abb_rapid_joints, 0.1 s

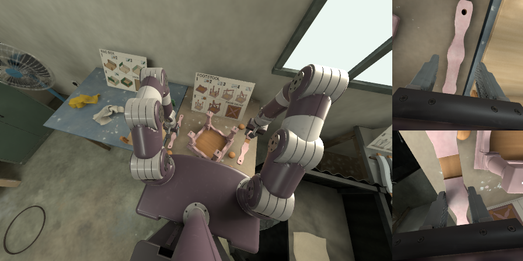R joints 3 46 1 119 -1 13 10, 418 -212 957, 1 -1 -100, 21 98 0, 37. L joints 16 48 37 96 -104 4 88, 353 286 832, -3 6 -100, 1 100 6, 64. Torso joints 820. Base. Camera 5 16 1675, 43 12 -89, 26 -97 0
T_ROB_R: MoveAbsJ [3.4,46.4,0.5,119.0,-1.4,13.4,10.1], vmax, fine, tool0;
T_ROB_R: g_MoveTo 37.1;
T_ROB_L: MoveAbsJ [15.8,48.2,37.1,96.0,-103.6,3.8,87.6], vmax, fine, tool0;
T_ROB_L: g_MoveTo 64.3;
Set_torso [819.9];
Set_base [0.0,0.0,0.0];

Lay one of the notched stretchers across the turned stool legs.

T_ROB_R: MoveAbsJ [0.1,38.3,-1.1,123.0,0.2,19.5,20.3], vmax, fine, tool0;
T_ROB_R: g_MoveTo 0.2;
T_ROB_L: MoveAbsJ [18.2,45.9,41.8,92.4,-105.5,0.3,87.1], vmax, fine, tool0;
Set_base [-0.1,-0.1,0.0];
